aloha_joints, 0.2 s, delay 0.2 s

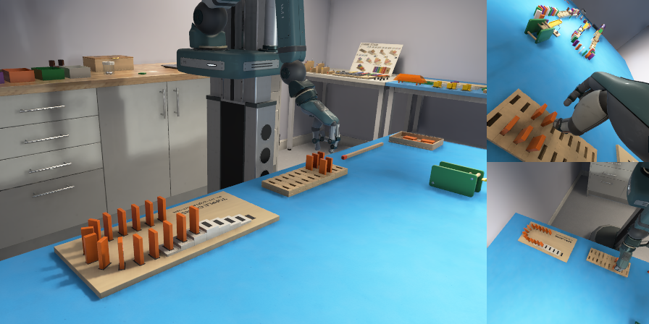R joints -87 49 123 -30 2, 70 484 99, -2 2 -100, 8 100 2, 18, tips 15 24 125, 16 70 125, 7 44 74. Torso joints 722. Base. Camera 1097 1077 433, -71 -63 -31, -67 75 2
[-1.516, 0.852, 2.149, -0.524, 0.033, 0.18, 0.015, 0.024, 0.125, 0.016, 0.070, 0.125, 0.007, 0.044, 0.074, 0.722, 0.000, 0.000, 0.000]

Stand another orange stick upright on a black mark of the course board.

[-1.517, 0.951, 2.101, -0.576, 0.035, 0.18, 0.015, 0.023, 0.125, 0.016, 0.070, 0.125, 0.007, 0.044, 0.074, 0.722, 0.000, 0.000, 0.000]
